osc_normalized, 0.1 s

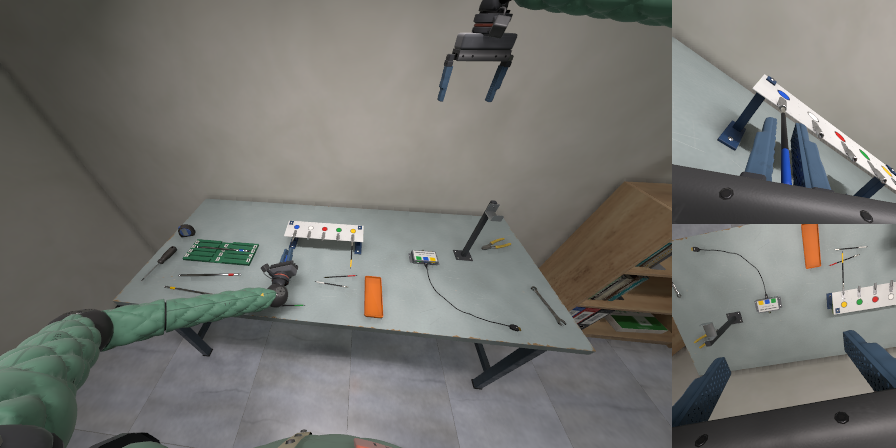R 800 -297 742, 0 0 -100, 0 100 0, 110. L 800 245 121, 100 -3 7, -6 -91 41, 16. Camera 149 3 880, 74 3 -67, 4 -100 0

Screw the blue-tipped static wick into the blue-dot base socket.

[0.000, -0.001, 0.000, 0.000, 0.000, 0.000, -1.00, -0.003, 0.001, 0.001, -0.346, 0.020, -0.001, 0.71]
